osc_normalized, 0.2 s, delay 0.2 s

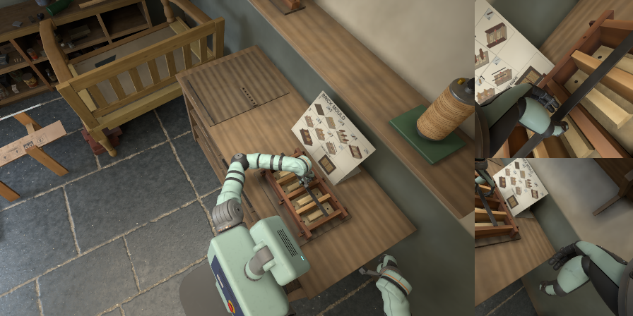R 472 -194 325, 0 0 -100, 94 34 0, 32, tips 12 17 104, 18 62 105, 3 62 106. L 527 271 97, -26 -1 -97, -97 2 26, 29, tips 13 -19 104, 17 -60 105, 4 -61 105. Base. Camera -50 -97 1388, 23 44 -87, 88 -47 0

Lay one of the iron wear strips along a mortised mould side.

[0.000, 0.000, 0.000, 0.000, 0.000, 0.000, 0.19, 0.000, 0.000, 0.000, 0.000, 0.000, 0.000, 0.000, 0.000, 0.000, -0.004, 0.000, 0.001, 0.014, -0.131, 0.011, 0.27, 0.000, 0.000, 0.000, 0.000, 0.000, 0.000, 0.000, 0.000, 0.000, 0.000, 0.000, 0.000]
